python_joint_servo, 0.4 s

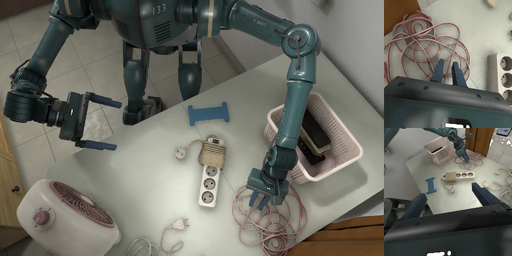R joints 69 25 -36 90 -76 85 -34, 481 -16 278, -7 85 -52, 100 8 0, 110. L joints -65 131 34 74 -53 33 -14, 616 400 43, 48 -15 -87, -30 -96 1, 20. Torso joints 246. Camera 746 217 911, -40 -4 -92, -8 100 -1
right.servo_j([1.199, 0.428, -0.630, 1.578, -1.327, 1.490, -0.591])
right.gripper.move(0.110)
left.servo_j([-1.134, 2.280, 0.597, 1.284, -0.922, 0.572, -0.245])
left.gripper.move(0.020)
torso.move(0.246)

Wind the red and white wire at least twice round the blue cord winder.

left.servo_j([-1.132, 2.265, 0.593, 1.307, -0.931, 0.561, -0.258])
